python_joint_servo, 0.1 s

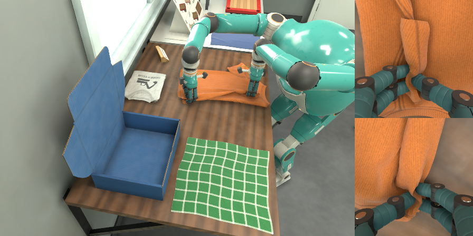R joints 119 53 -77 76 96 -91 -37, 614 -139 15, -1 0 -100, 5 100 0, 0, tips 0 -6 141, 12 9 144, -12 9 144. L joints 138 33 -86 119 -78 79 -15, 333 -44 19, 5 5 -100, -62 -78 -7, 0, tips 0 5 142, 12 -10 145, -12 -9 145. Torso joints 315. Base. Camera 1075 646 825, -32 -62 -72, -89 45 1
right.servo_j([2.081, 0.920, -1.342, 1.331, 1.670, -1.581, -0.646])
right.gripper.move(0.000)
right.move_thumb(0.000, -0.006, 0.141)
right.move_index(0.012, 0.009, 0.144)
right.move_middle(-0.012, 0.009, 0.144)
left.servo_j([2.416, 0.584, -1.508, 2.078, -1.363, 1.387, -0.267])
left.gripper.move(0.000)
left.move_thumb(0.000, 0.005, 0.142)
left.move_index(0.012, -0.010, 0.145)
left.move_middle(-0.012, -0.009, 0.145)
torso.move(0.315)
base.move(0.000, 0.000, 0.000)

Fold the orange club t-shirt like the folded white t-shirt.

right.servo_j([2.076, 0.925, -1.342, 1.332, 1.668, -1.580, -0.651])
right.move_thumb(0.000, 0.015, 0.128)
right.move_index(0.012, -0.010, 0.135)
right.move_middle(-0.012, -0.010, 0.135)
left.servo_j([2.413, 0.583, -1.513, 2.078, -1.366, 1.386, -0.267])
left.move_thumb(0.000, -0.017, 0.127)
left.move_index(0.012, 0.012, 0.133)
left.move_middle(-0.012, 0.012, 0.134)
